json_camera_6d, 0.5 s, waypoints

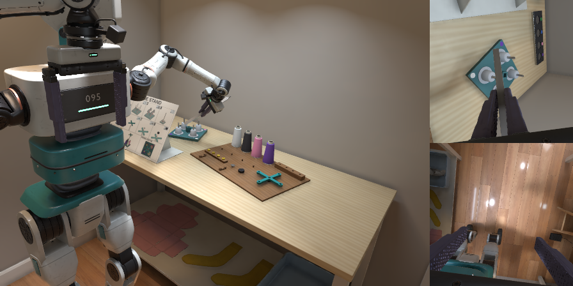R -256 -33 662, -6 92 39, -62 27 -74, 128. L -68 -163 1706, -42 39 82, -49 -86 16, 13. Base. Camera 701, 6 -92 -39
{"right": {"position": [-0.256, -0.033, 0.662], "rotation": [0.782, 0.288, -0.553, -0.620, 0.270, -0.736], "gripper": 0.128}, "left": {"position": [-0.068, -0.163, 1.706], "rotation": [-0.765, 0.329, -0.553, -0.485, -0.860, 0.160], "gripper": 0.013}, "base": [0.000, 0.000, 0.000]}

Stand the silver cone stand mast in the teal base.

{"right": {"position": [-0.256, -0.033, 0.661], "rotation": [0.782, 0.288, -0.553, -0.620, 0.270, -0.736], "gripper": 0.128}, "left": {"position": [-0.099, -0.192, 1.753], "rotation": [-0.392, 0.764, -0.512, -0.828, -0.536, -0.166], "gripper": 0.000}, "base": [0.000, 0.000, 0.000]}
